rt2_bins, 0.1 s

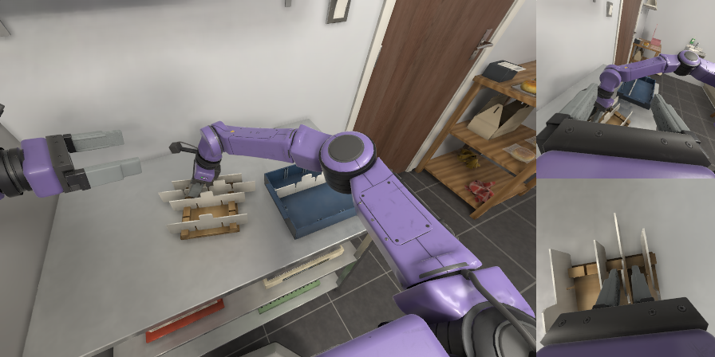R 629 48 57, 8 47 -88, 99 -16 0, 24. L 500 120 338, 34 -91 -26, -93 -36 3, 94. Base. Camera 125 -25 605, 64 -22 -74, -32 -95 0

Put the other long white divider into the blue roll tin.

0 128 127 128 128 128 128 255 128 128 128 128 128 128 0 128 128 128
